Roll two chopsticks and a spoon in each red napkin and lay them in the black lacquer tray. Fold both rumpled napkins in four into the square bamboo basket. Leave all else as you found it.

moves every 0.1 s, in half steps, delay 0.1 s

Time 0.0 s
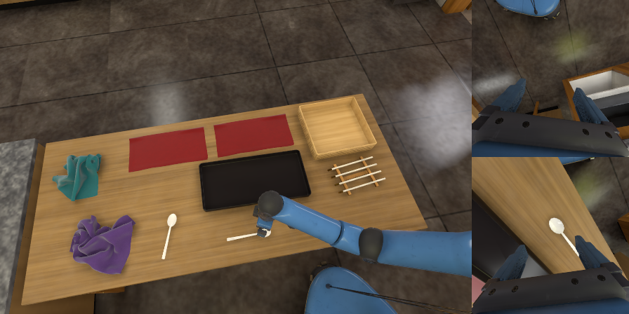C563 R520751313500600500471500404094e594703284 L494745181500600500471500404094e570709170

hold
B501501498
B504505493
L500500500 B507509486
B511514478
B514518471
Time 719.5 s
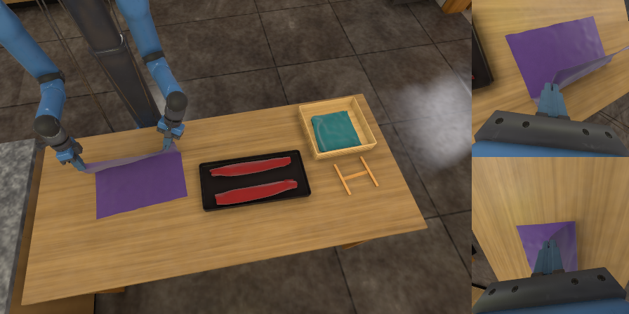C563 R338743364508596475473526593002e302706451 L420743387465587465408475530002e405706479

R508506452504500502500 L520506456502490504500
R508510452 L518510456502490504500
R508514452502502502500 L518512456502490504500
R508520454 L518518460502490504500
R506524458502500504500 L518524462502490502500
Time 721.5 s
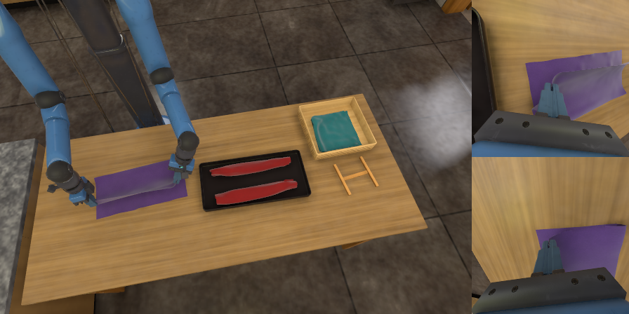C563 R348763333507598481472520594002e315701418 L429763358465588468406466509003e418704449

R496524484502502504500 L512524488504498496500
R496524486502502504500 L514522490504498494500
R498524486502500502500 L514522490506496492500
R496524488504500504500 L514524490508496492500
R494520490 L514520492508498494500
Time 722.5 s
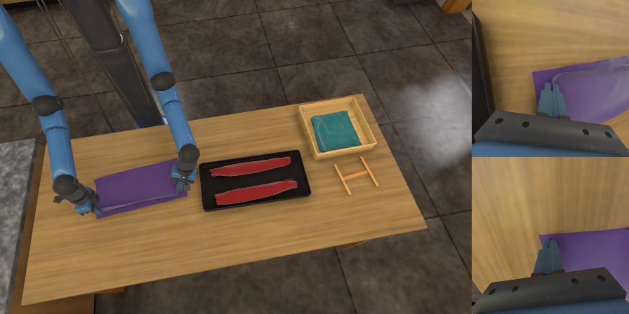C563 R349772328505599486472515595002e318697409 L431772353468591474405469507003e421701441

R490494506 L508496504
R488484512498500502500 L508490506500498498500
R488478516 L506484510498498498500
R486474520498500502500 L506480512498498498500
R486472522 L506480514498498498500
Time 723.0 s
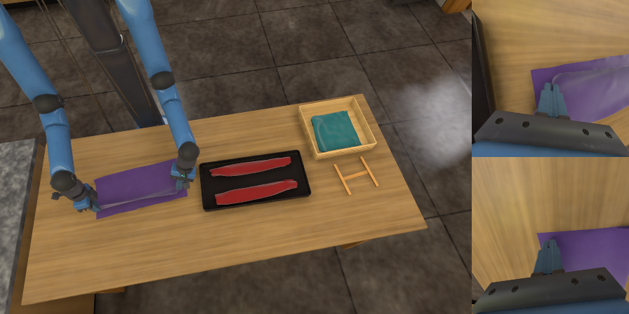C563 R348768330506599485472516595002e317699413 L431769354467591474405468507003e420702442

R486472522498502502500 L504482514498498500500
R486474520496502502500 L506482512
R488478518 L506484510
R490494508 L508496506500496498500
R492512498 L510508500502492498500
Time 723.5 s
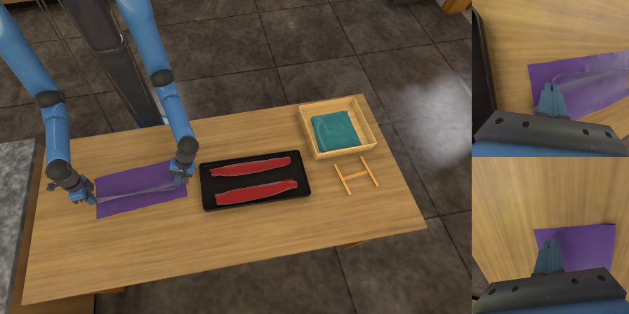C563 R347761335506598482472519594002e314702420 L430765357466590472406467508003e419703446

R494526490502500502500 L512514496504492498500
R494532486504500504500 L512518494506492496500
R496532486 L512522494506492496500
R496532488504502504500 L514522496506492496500
R494528488 L514518496506494494500
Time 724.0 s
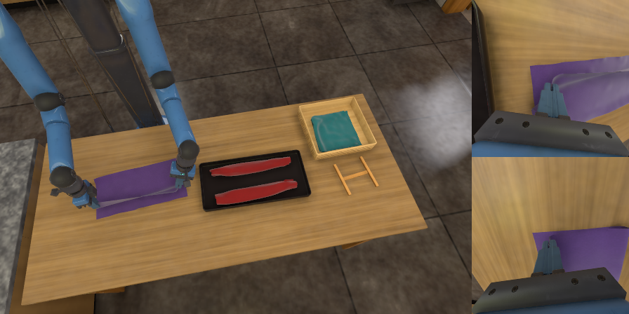C563 R348768333505599485472516595002e316700416 L430769355466591474406466502003e420702444

R494522492502500504500 L512514498506496494500
R492514496502500504500 L510508500504496496500
hold
hold
hold
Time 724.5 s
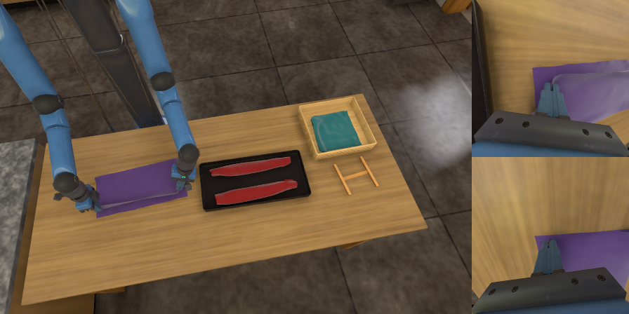C563 R348772331505599487472514595002e318698412 L431772354467592477406466500003e421701441

R492500500500500502540 L512498502500496494539
R492500498 L512498500
R492500496 L512496500502498492500
R498498496 L506496498502498492500
R502498496 L502496498
R502498496 L500496500502500496500
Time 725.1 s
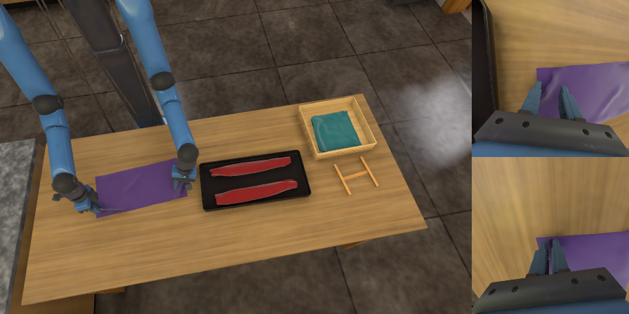C563 R347772330504599487472513595027e318698411 L433771354472593477404471498042e421701441

R502498498 L500496498502500496500
R502498498 L500496498500500496500
hold
hold
hold
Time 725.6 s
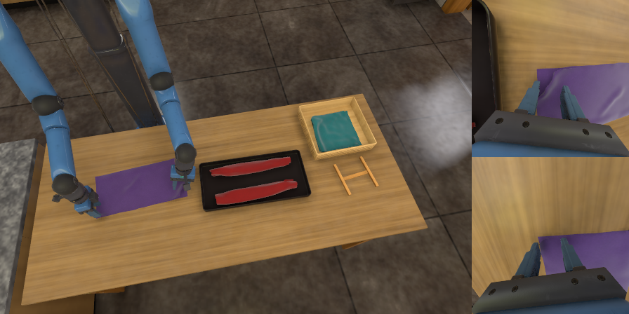C563 R348772329504599487472513595042e318697410 L433770354475594478404474497042e420701441

hold
R500490500 L500492500502496498500
R500480500498500500500 L500482500502494496500
R502474500496500498500 L496476500502494496500
R502470500 L496472500502494496500
R502466498498500500500 L496470500502492496500
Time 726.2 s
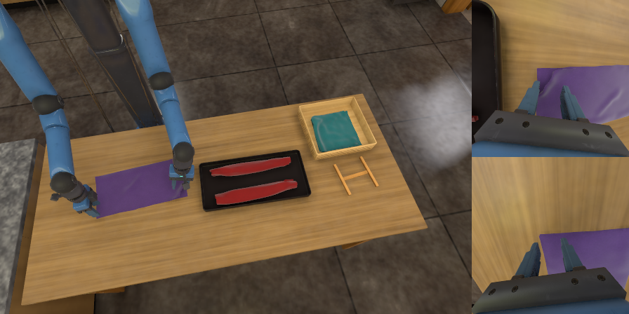C563 R348767329504599485472515595042e317698412 L432766354478595478403476493042e419701442

R502468498498500500500 L496470500502492494500
R502474500 L498476500502494496500
R502478500498500500500 L498482498502494498500
L498490500
R500496500 L498496500500500498500
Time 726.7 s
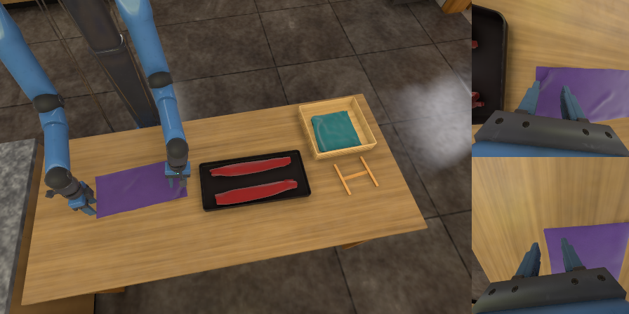C563 R349760329505599484472517594042e317699413 L432760353483596478403480487042e418702442

L500498500
hold
hold
hold
R500500500500500500514 L496500502500504500514
R500500500500496500500 L492500504500510498500
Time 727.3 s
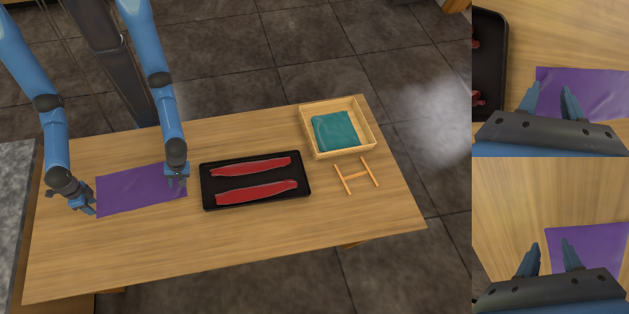C563 R349760329505599484472517594042e317699413 L431760353483596479403480488042e418702442

R500500500500492500500 L486498506500520494500
R500498498502490502500 L480496508500528490500
R500498498502490502500 L476496510500532490500
R502498498502488502500 L476498510500534490500
R502498498502488502500 L476498510500534490500
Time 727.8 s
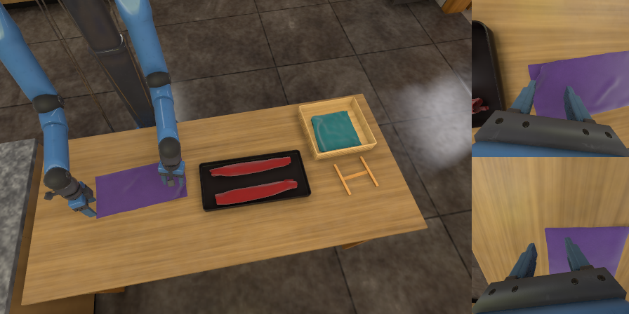C563 R349760328505599485464516592056e317698412 L427759355486597482401487510056e416702443

R502498498502488502500 L476498510500532490500
R500500500500488504500 L476498510502532490500
R500500500500488504500 L478496510502534490500
R500498500502488502500 L476496508500534490500
R500498498502488502500 L476496508500532490500
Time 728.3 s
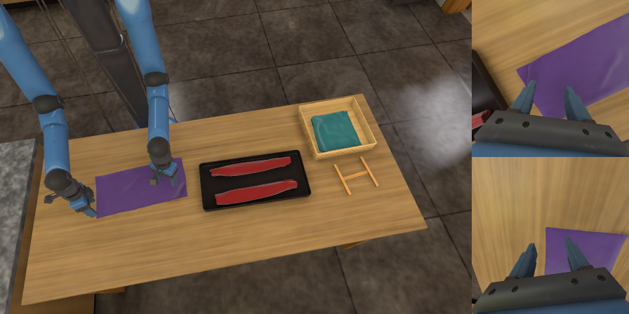C563 R349759328504599487452513587056e318697410 L420758358491599487410498544056e413703445

R500498498502488502500 L476496508500534490500
R502498498502488502500 L478496508500534490500
R500498498502488502500 L478498510500532488500
R500500498500488502500 L476498510500532490500
R500500498500488502500 L476496510502534490500
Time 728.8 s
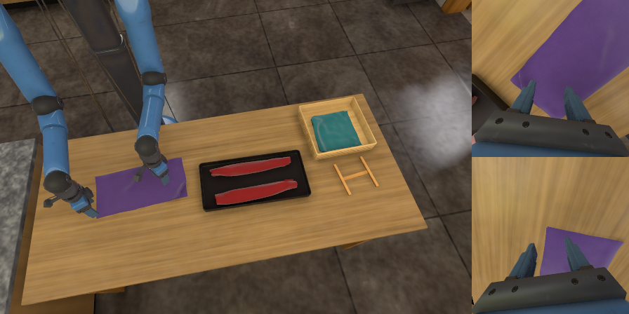C563 R349759327503599489443511582056e319696409 L414758360497599489426506567056e411703446

R502498500502488502500 L476496508502534490500
R502498500502488502500 L476498508500534492500
R502500498502490502500 L476498510500534494500
R502500498502490502500 L476498512502534496500
R502498500500488502500 L474500512502534498500
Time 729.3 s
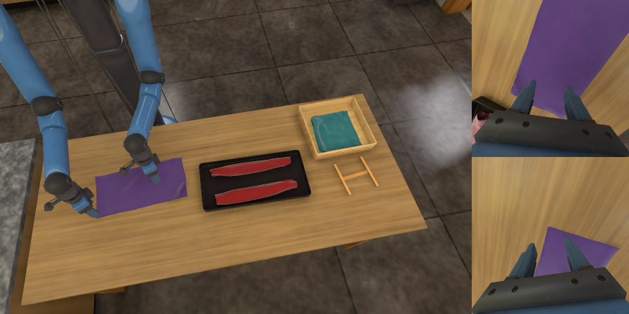C563 R349759327502600491435508575056e319695407 L407757362502599490453510587056e409704448

R502498500500488502500 L472500512502534498500
R502500500502488502500 L474500512502534498500
R504500500502488500500 L474500512502534498500
R504500500502488500500 L474500512504536498500
R502498498500488502500 L474500510504536498500
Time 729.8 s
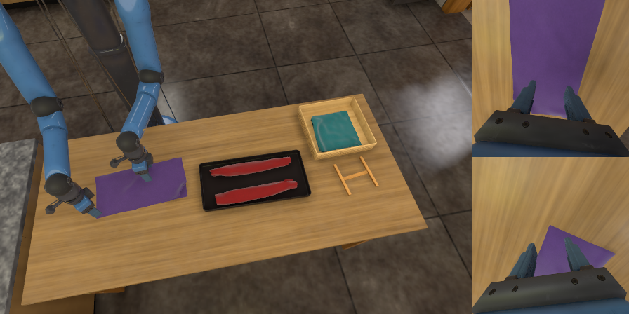C563 R350759327502600492426507567056e320695406 L400757366501600492484508598056e408704450

R502498500500490502500 L474498510502534498500
R502500500502490500500 L474498512502534498500
R504500500502488500500 L472500512502534500500
R504498498502488502500 L474500512502534500500
R502498498502488502500 L474500512502534498500
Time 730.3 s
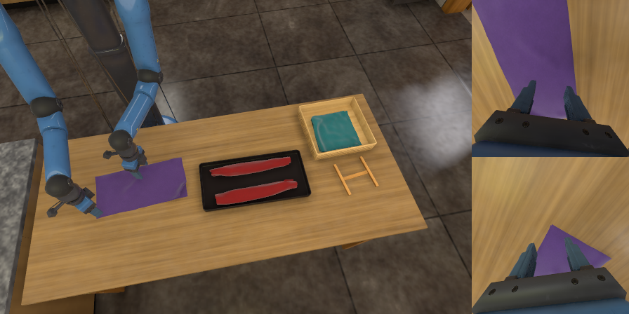C563 R351759326501600494418505558056e321694404 L392757369500600494521506598056e406704451

R502500500500488502500 L474500512502536498500
R502500500500488500500 L474500512504536498500
R504500500502488500500 L474498510504534498500
R502500500502490502500 L474498508502534498500
R502500500502488502500 L474500504500534500500
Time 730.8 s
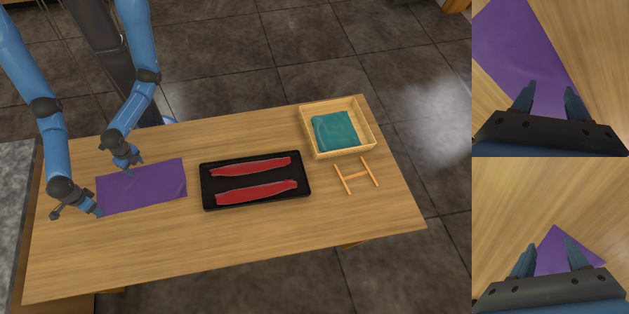C563 R352759326501600495413503548056e322693403 L384757371501600497552503585056e404704451

R504498498500488500500 L474502500502534500500
R504498498500488500500 L474502498502534500500
R504500498502488500500 L472502496502536500500
R504500498502488500500 L472502496500536500500
R504500498502488500500 L474502496500534500500
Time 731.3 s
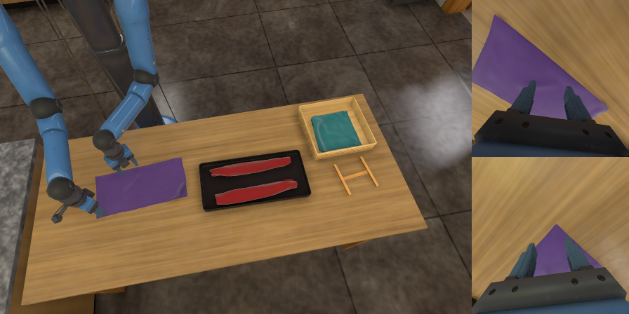C563 R353759326501600496408502539056e322692402 L378758371500600498575502566056e403704448

R504500498502488502500 L474502496502534500500
R504500498502488502500 L474502496502534500500
R504500500500486500500 L474502496500534500500
R504500500500488500500 L474502496500536500500
R502500500502488500500 L474502496502536500500
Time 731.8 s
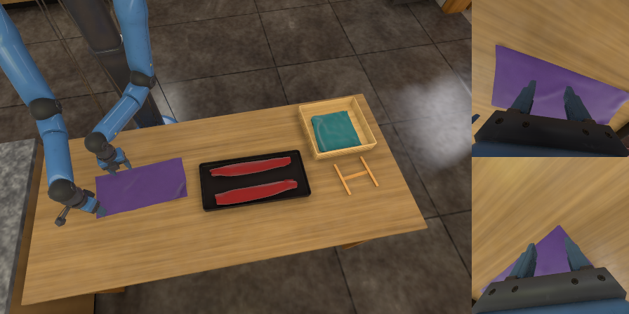C563 R354760325500600498404501526056e323691400 L370759369500600499594501534056e400702445

R502498498502488500500 L472502496502534500500
R502500498502488500500 L472502496500534500500
R504500498502488500500 L474502496500534500500
R504500498502488502500 L476502496502534500500
R504500498500488502500 L476500496502532500500
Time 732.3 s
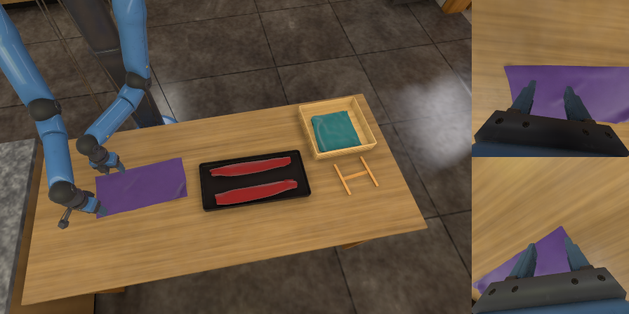C563 R355760325500600500401500516056e324689398 L363759368500600500600500505056e397701442

R502498500500492500500 L484502498500522500500
R500500500502496500500 L490500498500514500500
R500500500500498500500 L494500500
L498500500500502500500
hold
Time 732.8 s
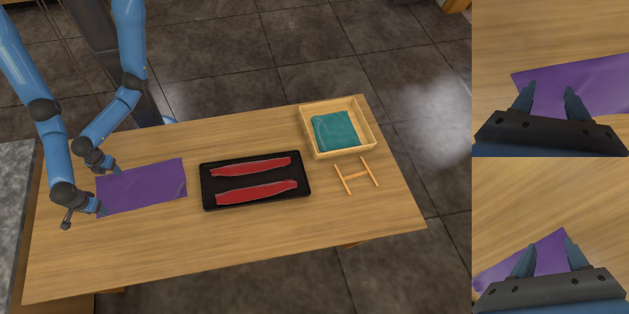C563 R355760324500600500401500511056e325688397 L360760367500600501599500490056e395700439

L500498500
hold
hold
B500499504
B498495516
B496489532
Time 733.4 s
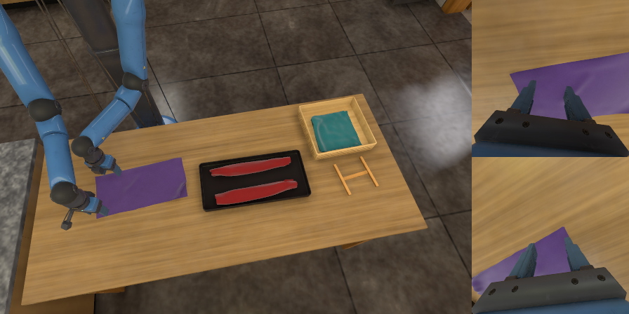C563 R357760325500600500400500509056e326689397 L361760368500600500600500492056e395700440

B495484547
B494481558
B493479565
B493478566
B494479563
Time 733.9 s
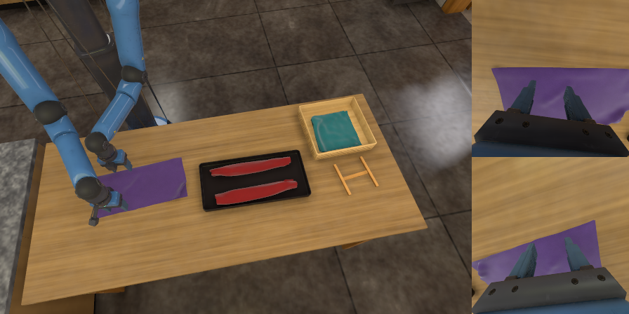C563 R377760329500600500401500489056e331689394 L373760372500600500599500511056e392700448

B494482556
B495486544
B497491529
B499496512
hold
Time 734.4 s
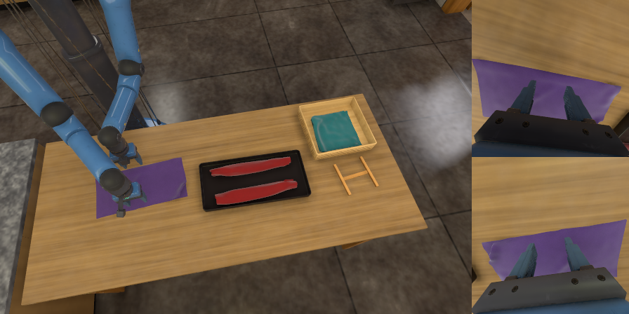C563 R393760336500600500404500473056e338689392 L382760377500600500596500527056e388700457

hold
R500504500 L500504500
R500510500 L498510502
R498516500 L498518502
R498522500502500500500 L498522502
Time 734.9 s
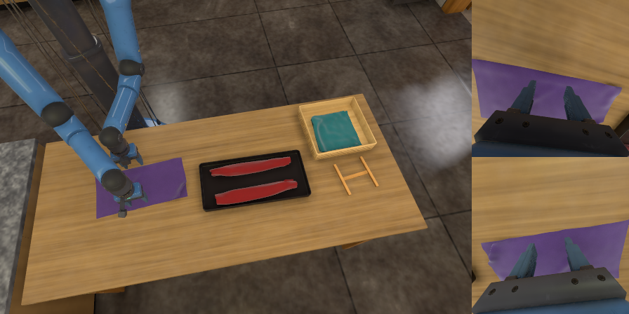C563 R393762336500600500404500473056e338688392 L382762377500600500596500527056e388700457

R500524500 L498524504
R502524498 L500524502
R500524500 L500524502
R500524500502500500500 L498522502
R500522498 L498524504500502500500
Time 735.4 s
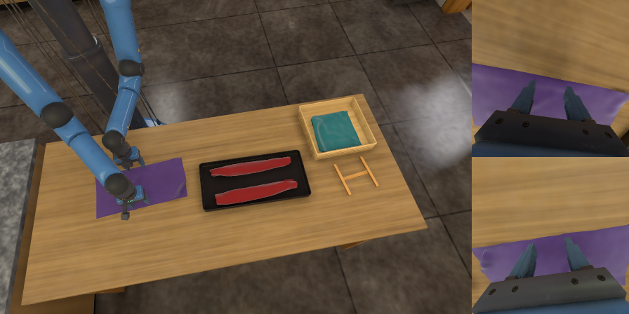C563 R393769335499600502404500473056e340686389 L381769378500600500596500527056e387700457

R500522498 L498524502
R498524500 L500524502
R500522500500502500500 L500524502
R500518500 L500518500
R500512502500500500500 L500512500
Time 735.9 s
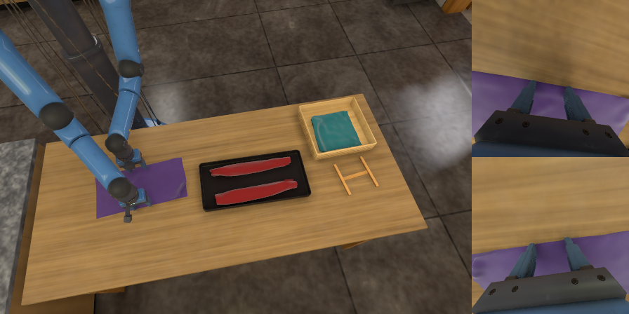C563 R393775335499600502403500474056e343682386 L381775378500600501596500526056e387700456

R500506500
L500504502
L500504502500500500500
hold
R500504502500500500497 L500504502500500500497
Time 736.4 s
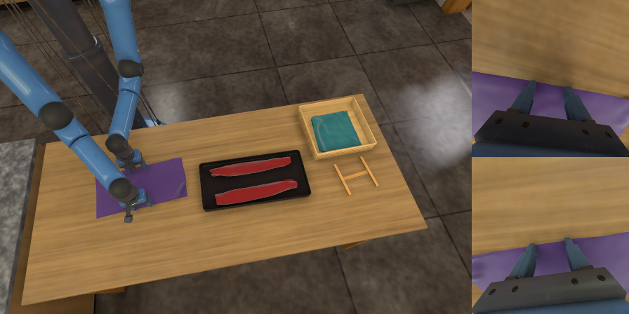C563 R393775335500600502404500474056e344681385 L381775378500600500596500526056e387700456

L500504502500500500508
hold
R498504500500500500508
R498504500500500500497
hold
hold
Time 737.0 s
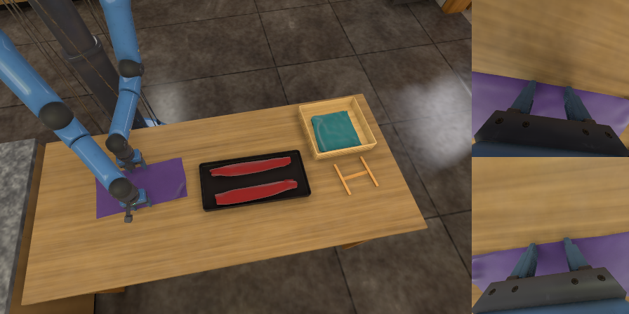C563 R393775335500600501404500474054e344681386 L381775378500600499596500526056e387700456

R498504502502500500508
R500504502502500500497
L500504502502500500497
hold
R498504502500500500508
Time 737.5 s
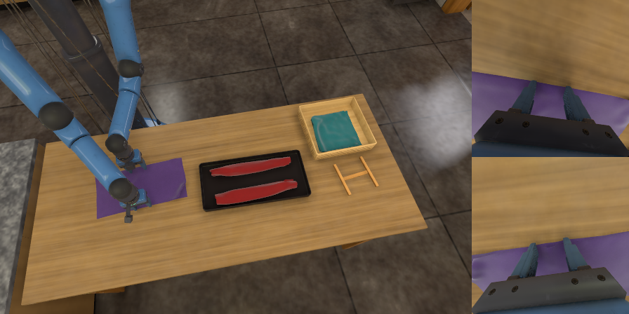C563 R393775335500600502403500474048e344681385 L381775378500600500596500526054e387700456

R498504500500500500497 L500504502500500500496
hold
L500504502502500500497
hold
L502504502502500500497
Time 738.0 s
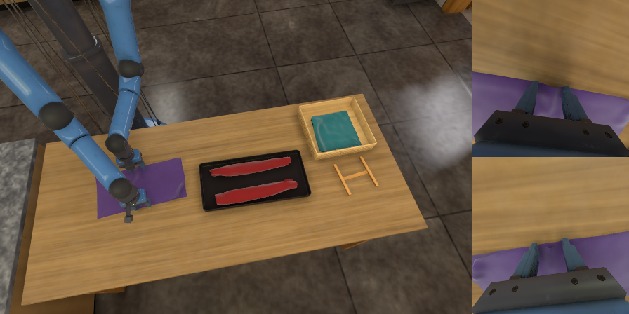C563 R393775335500600502403500474045e344681385 L381775378500600500596500526047e387700456

R498504502500500500497
L502504502500500500497
R498504502500500500497
L500504502502500500497
R500504502500500502497
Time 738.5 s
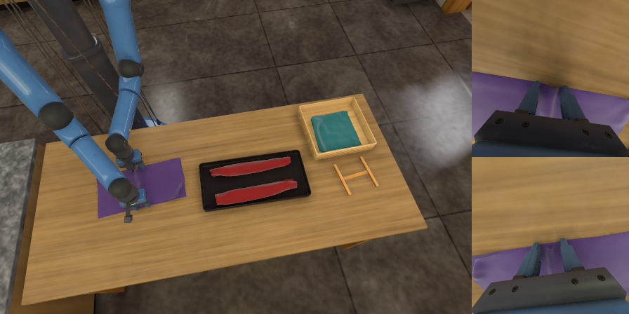C563 R393775335500600502403500474039e343682386 L381775378500600500596500526039e387700456

L500504502500500500497
R498504502502500500497
R498504502 L502504502502500500497
hold
hold
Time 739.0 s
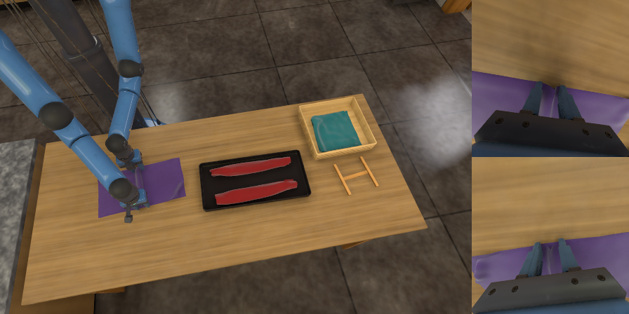C563 R393775335499600502403500474033e344681385 L381775378500600500596500526033e387700456

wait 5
R498504502500500500525
hold
hold
hold
hold
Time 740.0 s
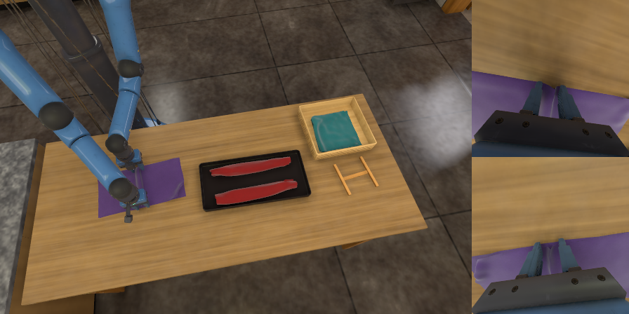C563 R393775335500600502403500474046e344681386 L381775378500600500596500526033e387700456

hold
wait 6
R498500500 L500502502
R498496500 L500500500
R498492500 L500496500500500500500
R500490500 L500494502
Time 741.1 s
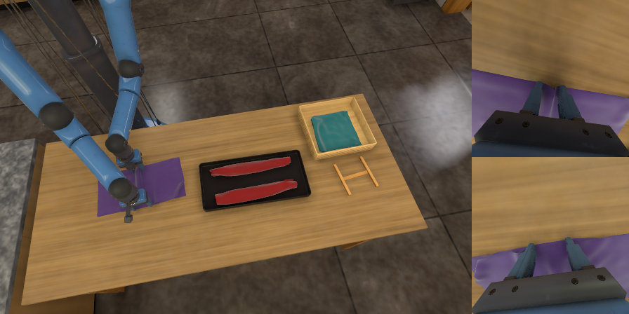C563 R393775335499600502403500474058e343682386 L381775378500600500596500526033e387700456

R500492500 L500496502
R500496502
hold
hold
hold
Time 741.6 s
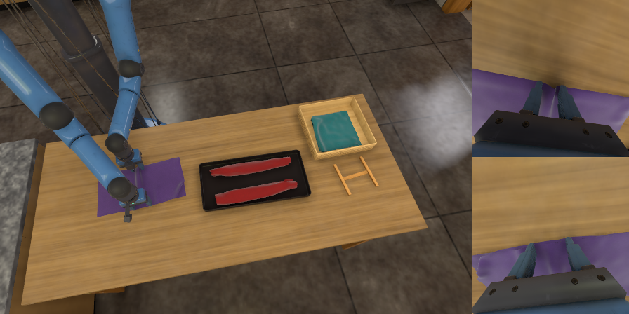C563 R393774335499600502403500474058e342683387 L381775378500600500596500526033e387700457

R500498500e498508502 L500498500
Re494522508 Le500516502
Re490536510 Le500526504
Re490544512 Le500534504
Re490546510 Le500536504
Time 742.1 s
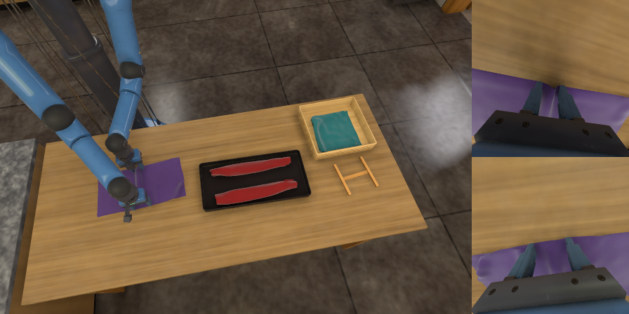C563 R393774335500600502403500474058e341687388 L381774378500600500596500526033e387703457

Re492544510 Le500536502
R500500500e494540506 Le500532502
Re496530504 L500500500e500526500
R500502500e498520502 Le500518500
hold
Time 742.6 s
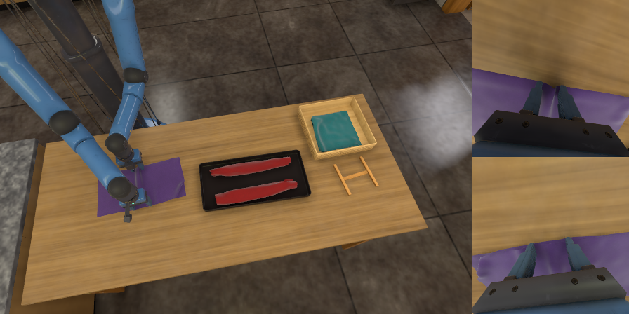C563 R393774335500600502403500474058e339700391 L381774378500600500596500526033e387713458

hold
hold
hold
R498500502504498502500
R498500502508498502500 L500502500
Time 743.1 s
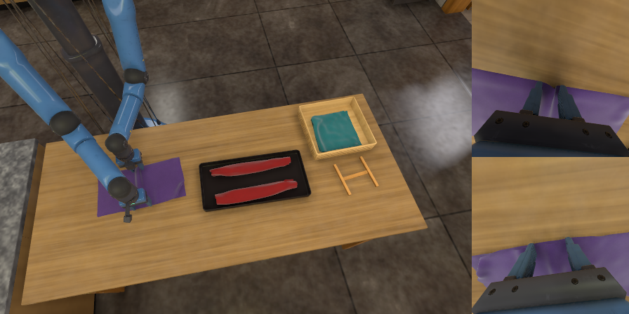C563 R393774335499600503404500473058e339699390 L381774378500600500596500526033e387713458

R500500502512500502500
R500500502514500504500 L500502500
R498502502510500504500 L500502500
R498506502506500502500 L498504500
R498508502504500500500 L498506502
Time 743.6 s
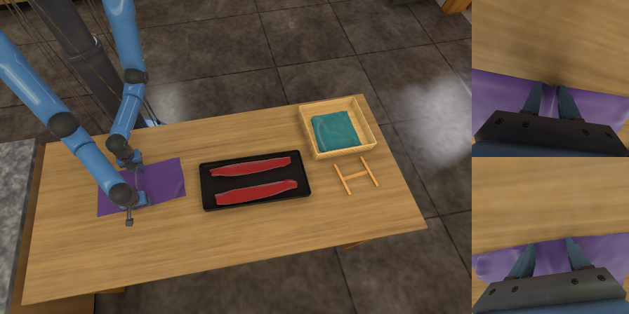C563 R393775336496599513404500473058e343694385 L381775378500600500596500526033e387713458

R500506502 L500506502
R500504500
R500504500
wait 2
R500504500500500500497
R500504500500500500496
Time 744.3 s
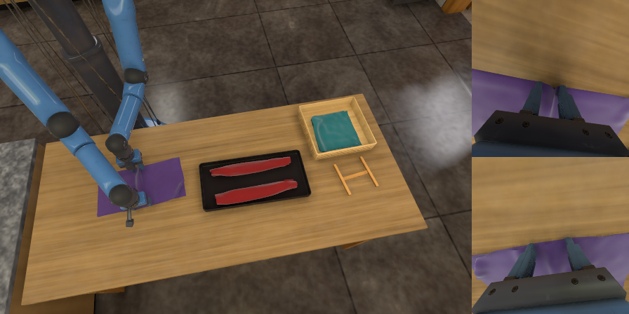C563 R393775336496599513404500473058e343693384 L381775378500600499596500526033e387713458

R500504500500500500508
R500504500500500500497
hold
hold
R500504502500500500497
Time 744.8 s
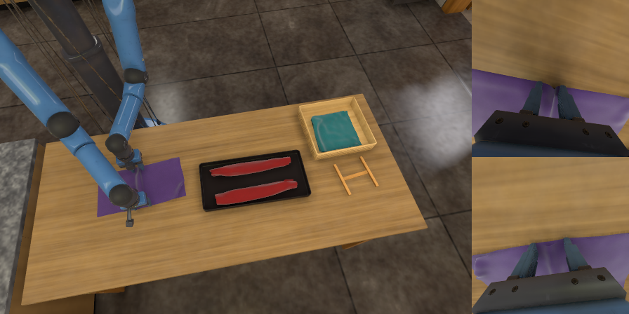C563 R393775336497599513404500473052e343693384 L381775378500600499596500526033e387713458

hold
R498504502502500500497
hold
R500504500500500502497
hold
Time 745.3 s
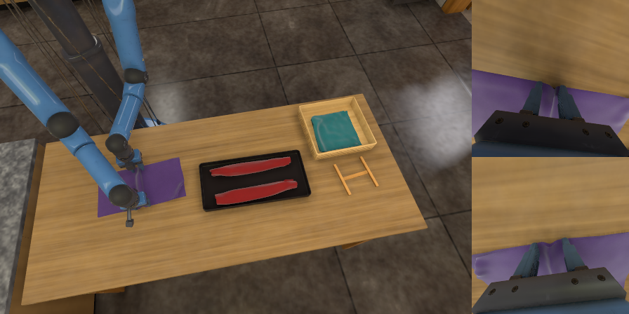C563 R393775336496599513404500473043e343693384 L381775378500600499596500526033e387713458

R500504502500500500497
hold
R498504500500500500497
hold
hold
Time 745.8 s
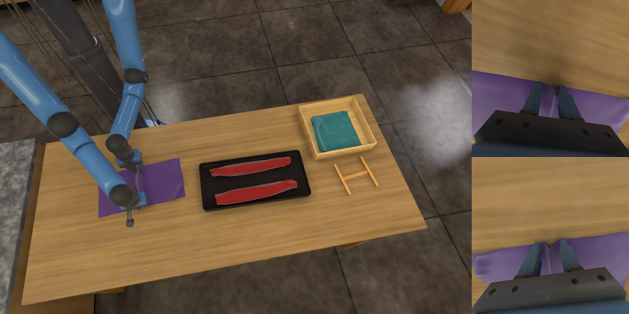C563 R393775336496599513404500473037e343693384 L381775378500600499596500526033e387713458

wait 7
R498504502502500500497 L500506502502500500497
hold
hold
R500504500500500502497 L500506502500500500497
hold
R500504500500500500497 L500506502502500500497
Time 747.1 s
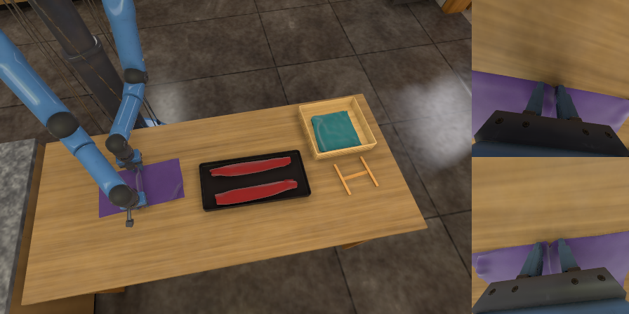C563 R393775336496599513404500473032e344692384 L381775378500600499596500526027e387713458

hold
R498504500500500500497 L500506502502500500497
hold
R500504502500500500497 L502506502500500500497
hold
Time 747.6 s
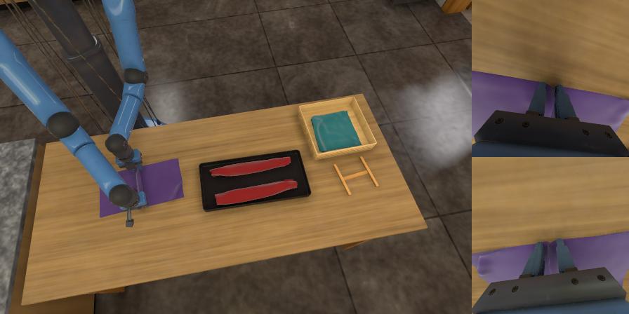C563 R393775336496599513404500473023e343693384 L381775378500600500596500526019e387713458

R500504502500500500497 L502506502502500500497
hold
R500504500500500502497 L500506500500500500497
hold
R500504500500500500497 L502506502502500500497
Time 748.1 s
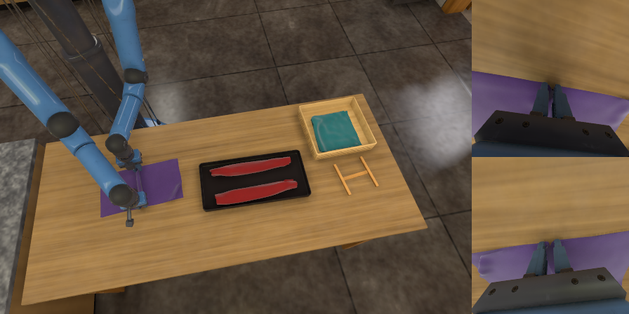C563 R393775336496599513404500473018e344693384 L381775378500600499596500526013e387713458

hold
R498504500502500500497 L500506502502500500497
hold
R500504502500500500497 L500506502500500500497
hold
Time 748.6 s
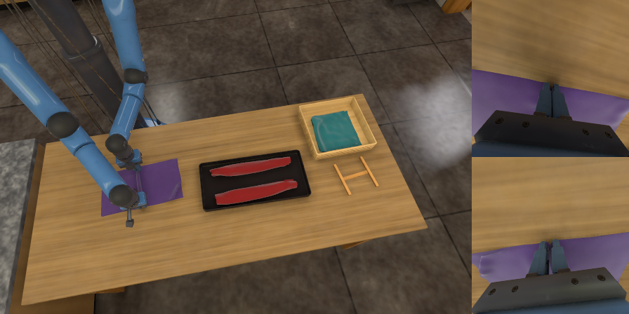C563 R393775336496599514404500473009e343693384 L381775378500600500596500526003e387713458

R500504502500500500497
hold
R500504500500500500497
L500506502502500500506
hold
